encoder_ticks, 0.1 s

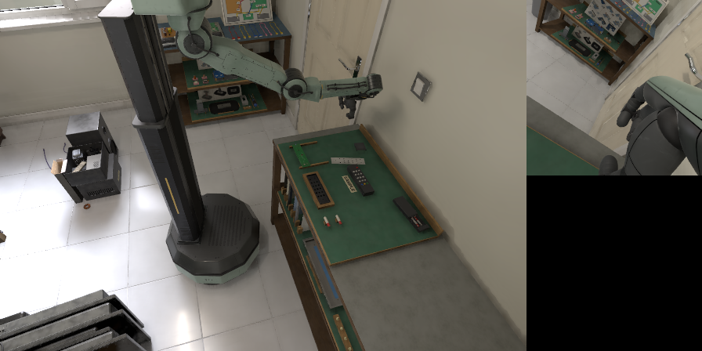R joints -10 53 38 37 -95 -94, 710 231 161, 0 0 -100, -27 96 0, 29, tips 22 23 129, 22 89 130, 8 52 89, -13 49 80. Torso joints 696. Camera 334 -1015 1087, -1 66 -75, 100 3 0
1936,2656,2482,2467,971,982,29,22,23,129,22,89,130,8,52,89,-13,49,80,696

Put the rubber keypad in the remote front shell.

1941,2638,2514,2476,970,998,28,22,23,129,22,89,130,8,52,89,-13,49,80,696
